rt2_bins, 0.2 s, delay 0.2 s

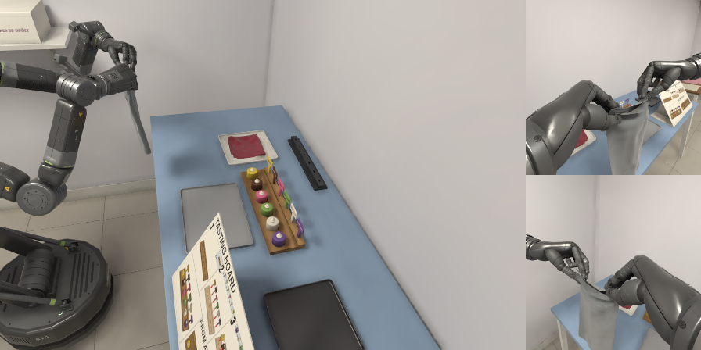R 540 -49 1257, 15 72 -68, 83 29 48, 0, tips 15 41 125, 23 49 125, 7 49 127, -10 43 56, -22 42 51. L 540 51 1250, 13 -72 -68, -82 30 -48, 0, tips 14 -38 126, 25 -51 126, 6 -50 127, -10 -43 56, -22 -42 51. Base. Camera 634 -1118 1770, 26 71 -66, 96 -29 7

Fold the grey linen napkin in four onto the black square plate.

0 117 128 129 130 130 129 255 128 128 128 128 128 128 128 128 128 128 128 128 128 128 128 117 128 127 125 128 128 255 128 128 128 128 128 128 128 128 128 128 128 128 128 128 128 128 128 128
